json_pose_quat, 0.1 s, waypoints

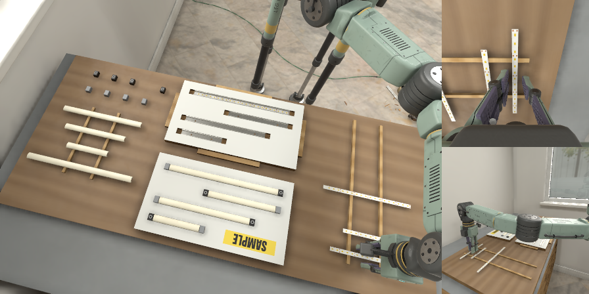R 839 265 41, 0 0 -100, 100 8 0, 26. Base. Camera 947 -102 737, -36 -9 -93, -30 95 3
{"arm": {"position": [0.839, 0.265, 0.041], "rotation": [0.001, 0.679, 0.735, 0.000], "gripper": 0.026}, "base": [0.000, 0.000, 0.000]}

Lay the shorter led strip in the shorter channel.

{"arm": {"position": [0.840, 0.265, 0.042], "gripper": 0.007}, "base": [0.001, 0.001, 0.000]}
